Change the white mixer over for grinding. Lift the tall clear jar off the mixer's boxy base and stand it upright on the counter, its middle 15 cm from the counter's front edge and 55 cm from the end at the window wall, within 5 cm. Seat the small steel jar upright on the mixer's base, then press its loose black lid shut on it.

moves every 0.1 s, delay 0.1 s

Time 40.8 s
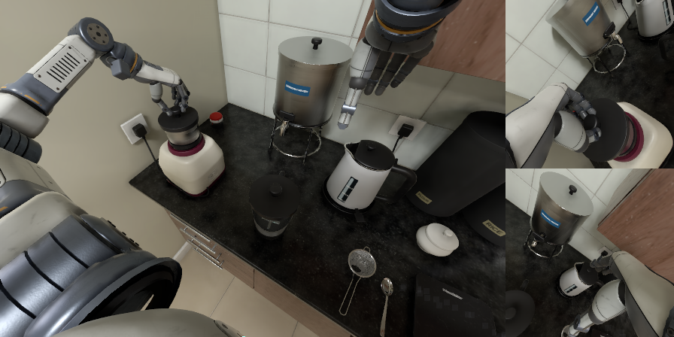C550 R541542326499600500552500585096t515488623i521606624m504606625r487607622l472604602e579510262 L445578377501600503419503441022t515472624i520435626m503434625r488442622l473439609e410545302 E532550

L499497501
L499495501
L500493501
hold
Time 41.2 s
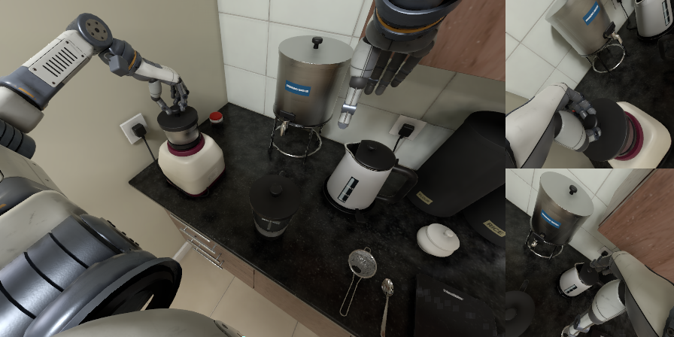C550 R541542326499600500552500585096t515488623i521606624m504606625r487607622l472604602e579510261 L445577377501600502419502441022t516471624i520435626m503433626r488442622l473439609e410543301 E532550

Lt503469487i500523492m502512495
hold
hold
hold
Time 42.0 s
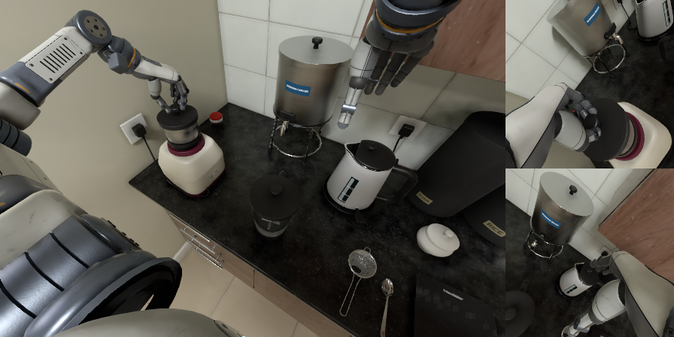C550 R541542326499600500552500585096t515488623i521606624m504606625r487607622l472604602e579510261 L445577377501600502419502441022t516471624i522435626m504433626r488442622l473439609e410543301 E532550

L500504500
hold
hold
hold
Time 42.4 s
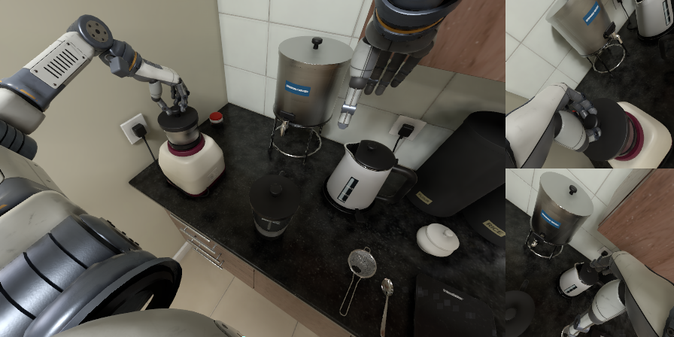C550 R541542326499600500552500585096t515488623i521606624m504606625r487607622l472604602e579510262 L445578377501600502419502441022t516471624i522435626m504434626r488442622l473439609e410544302 E532550

Lt502483495i499511497m500506498
Lt500499500i500501500m500501500
Lt500502500i500498500m500498500r500498500l500498500
Lt500503500i500496500m500495500r500495500l500495500
Lt500509499i500488499m500490499r500484500l499487500
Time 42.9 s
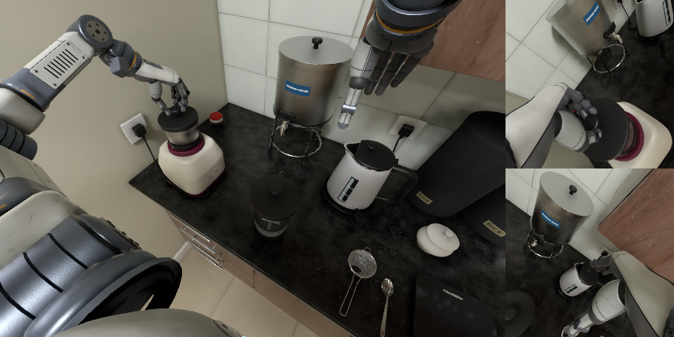C550 R541542326499600500552500585096t515488623i521606624m504606625r487607622l472604602e579510261 L445578377501600502419502441026t516474624i523434626m504432626r488441622l473438609e410544301 E532550

L500502500t500515500i499483499m500485500r500485500l499483500
Lt500511500i499489499m500492500l500487500
Lt500505501i499497500r500492500l501491499
hold
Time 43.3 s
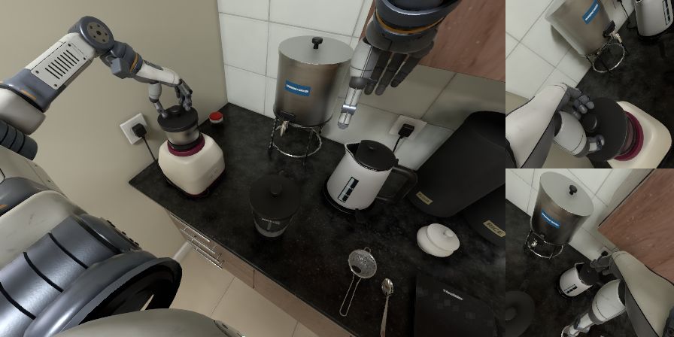C550 R541542326499600500552500585096t515488623i521606624m504606625r487607622l472604602e579510261 L445579377501600502419502441053t515486624i522419625m504419626r488426622l472422610e410544301 E532550

Lt500499500m500501500l500498500
L500495500
L500486500
L500476498
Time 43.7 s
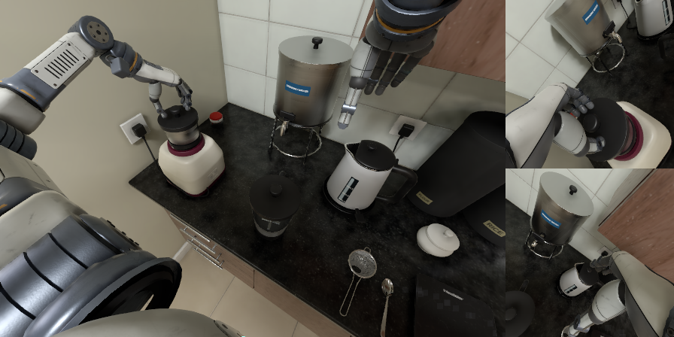C550 R541542326499600500552500585096t515488623i521606624m504606625r487607622l472604602e579510261 L445578377501600502419502441051t515486624i521420626m504420626r488420622l473418609e410543301 E532550

L499468493
L500468487
Re500499500 L500476481e501530502
L499484480e503533502
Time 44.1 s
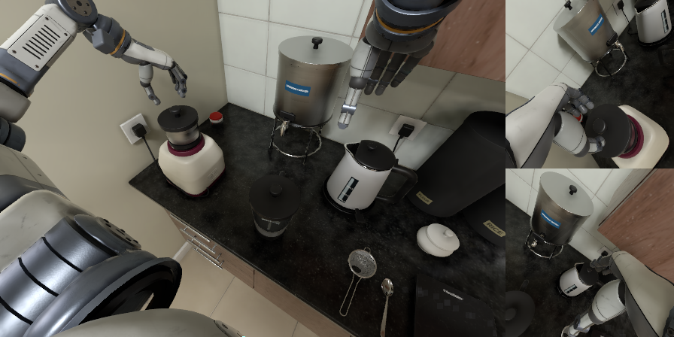C550 R541542326499600500552500585096t515488623i521606624m504606625r487607622l472604602e579510261 L445564373501600502419502442051t515486624i521420626m504420626r488420622l473418609e410545302 E532550

L498490481
L499493486
hold
L500500499
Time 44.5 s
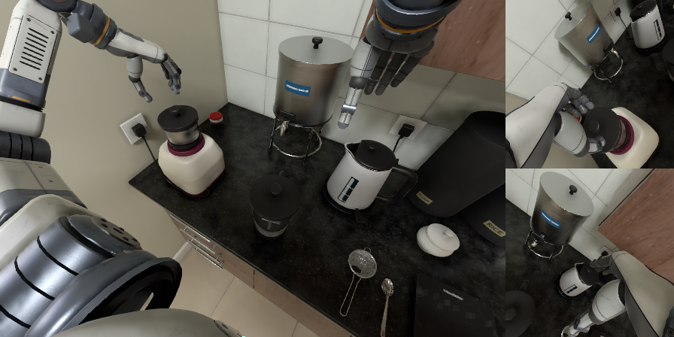C550 R541542326499600500552500585096t515488623i521606624m504606625r487607622l472604602e579510261 L445560366501600502419502441051t515486624i521420626m504420626r488420622l473418609e411552302 E532550

hold
hold
hold
hold
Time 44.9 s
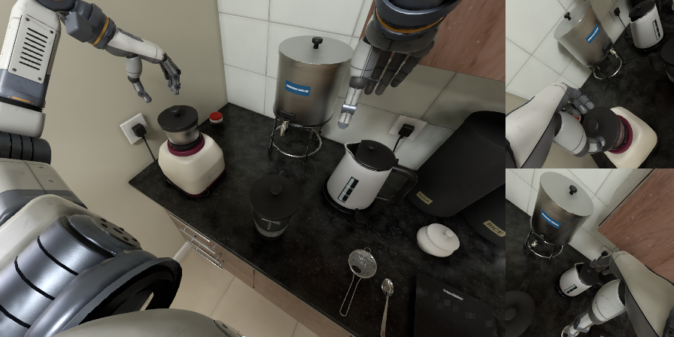C550 R541542326499600500552500585096t515488623i521606624m504606625r487607622l472604602e579510261 L445560366501600502419502441051t515486624i521420626m504420626r488420622l473418609e411551302 E532550

hold
hold
hold
hold
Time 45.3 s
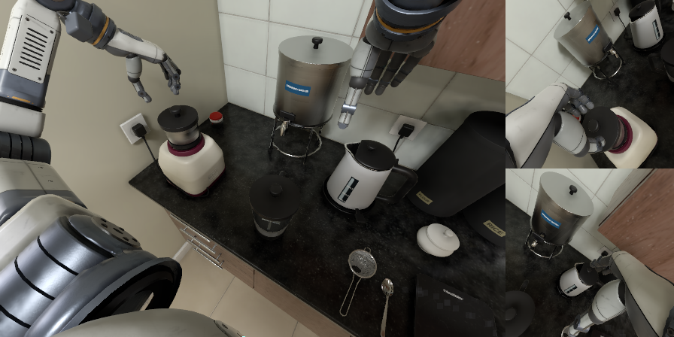C550 R541542326499600500552500585096t515488623i521606624m504606625r487607622l472604602e579510261 L445560366501600502419502441051t515486624i521420626m504420626r488420622l473418609e411551302 E532550

hold
hold
hold
hold
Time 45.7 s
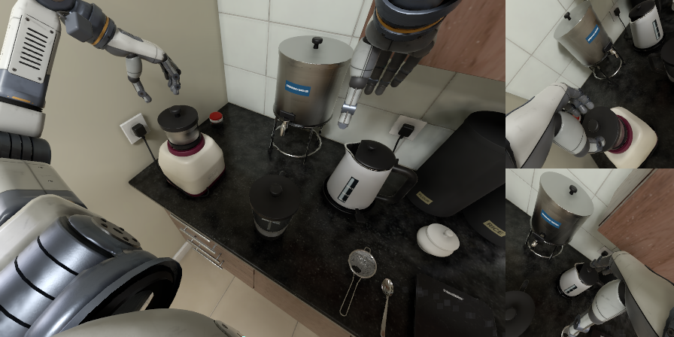C550 R541542326499600500552500585096t515488623i521606624m504606625r487607622l472604602e579510261 L445560366501600502419502441051t515486624i521420626m504420626r488420622l473418609e411551302 E532550

done
